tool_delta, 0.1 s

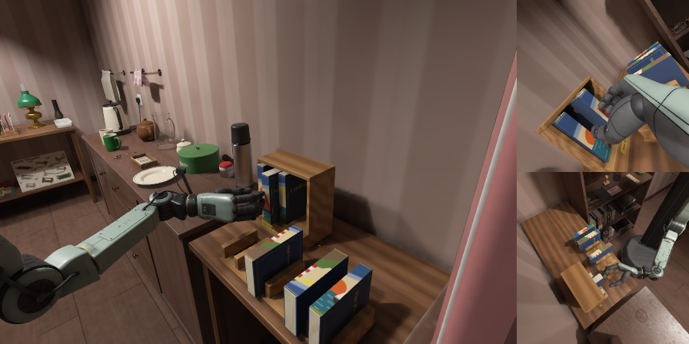R -38 395 734, 77 13 62, 63 -6 -77, 40, tips 20 27 149, 28 86 150, 5 85 150, -16 85 145. Camera 525, -2 40 91, 100 6 0

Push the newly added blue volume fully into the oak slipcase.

R502498513500500500501t500500500i500501500m500501500r500500500
